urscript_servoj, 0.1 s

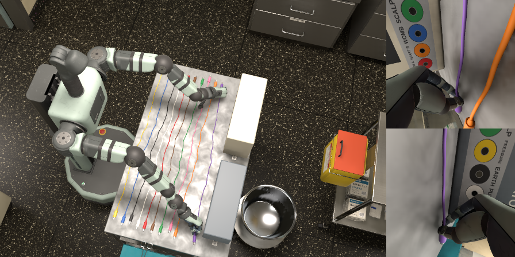R joints 93 -6 -31 56 6 6 -12, 698 -395 14, 15 -69 -71, 98 21 0, 0, tips 13 31 105, 14 47 106, 5 37 59, -9 34 52. L joints 96 12 26 57 50 19 -43, 648 379 14, -7 70 -71, -100 -9 1, 0, tips 13 -32 105, 13 -48 106, 5 -37 58, -8 -35 52. Torso joints 749. Base. Camera 715 -696 2026, -7 38 -92, 97 25 2
servoj([1.6214, -0.1014, -0.5438, 0.9815, 0.1095, 0.1000, -0.2153]) # right
rq_move(255) # right
set_thumb([0.013, 0.031, 0.105]) # right
set_index([0.014, 0.047, 0.106]) # right
set_middle([0.005, 0.037, 0.059]) # right
set_ring([-0.009, 0.034, 0.052]) # right
servoj([1.6757, 0.2157, 0.4586, 1.0035, 0.8641, 0.3330, -0.7519]) # left
rq_move(255) # left
set_thumb([0.013, -0.032, 0.105]) # left
set_index([0.013, -0.048, 0.106]) # left
set_middle([0.005, -0.037, 0.058]) # left
set_ring([-0.008, -0.035, 0.052]) # left
set_torso([0.749])
set_base([0.000, 0.000, 0.0000])

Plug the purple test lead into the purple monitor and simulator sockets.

servoj([1.7225, -0.1468, -0.5572, 1.1613, 0.0398, 0.2103, -0.2560]) # right
set_thumb([0.013, 0.036, 0.103]) # right
set_index([0.014, 0.042, 0.105]) # right
set_middle([0.005, 0.036, 0.059]) # right
servoj([1.7967, 0.2681, 0.4263, 1.2027, 0.7854, 0.4080, -0.7887]) # left
set_thumb([0.014, -0.037, 0.104]) # left
set_index([0.014, -0.043, 0.104]) # left
set_middle([0.005, -0.037, 0.059]) # left
set_ring([-0.008, -0.035, 0.051]) # left
set_base([0.000, 0.000, 0.0002])
